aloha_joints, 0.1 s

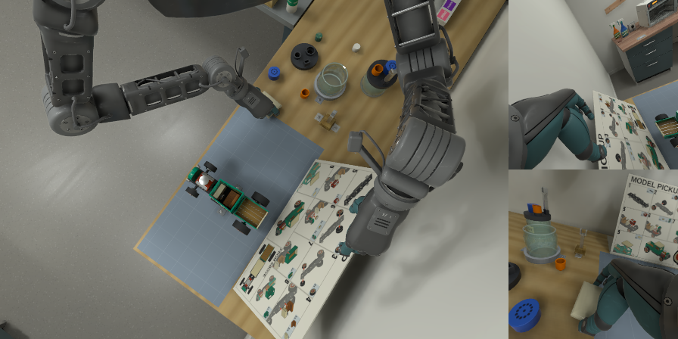R joints 19 34 -101 115 -23 -52 91, 143 49 23, -17 30 -94, 88 48 -1, 44, tips 15 6 125, 15 86 126, 6 43 70, -10 41 61. L joints 44 17 -30 111 39 -99 12, 537 67 406, 0 0 -100, -82 57 0, 35, tips 15 -12 124, 15 -81 125, 7 -44 74, -10 -40 66. Torso joints 581. Base. Camera 492 -100 1040, -16 5 -99, 28 96 1
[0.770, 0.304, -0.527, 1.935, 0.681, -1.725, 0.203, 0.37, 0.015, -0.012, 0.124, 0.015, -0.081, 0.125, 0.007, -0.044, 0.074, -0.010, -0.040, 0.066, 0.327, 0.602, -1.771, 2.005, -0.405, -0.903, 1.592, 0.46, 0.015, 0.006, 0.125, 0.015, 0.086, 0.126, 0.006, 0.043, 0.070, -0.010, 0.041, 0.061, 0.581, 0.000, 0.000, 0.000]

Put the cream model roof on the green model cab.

[0.772, 0.303, -0.527, 1.934, 0.681, -1.725, 0.204, 0.37, 0.015, -0.012, 0.124, 0.015, -0.081, 0.125, 0.007, -0.044, 0.073, -0.010, -0.040, 0.066, 0.393, 0.652, -1.784, 2.122, -0.334, -0.951, 1.554, 0.30, 0.016, 0.035, 0.122, 0.017, 0.058, 0.122, 0.006, 0.043, 0.067, -0.010, 0.041, 0.058, 0.581, 0.000, 0.000, 0.000]
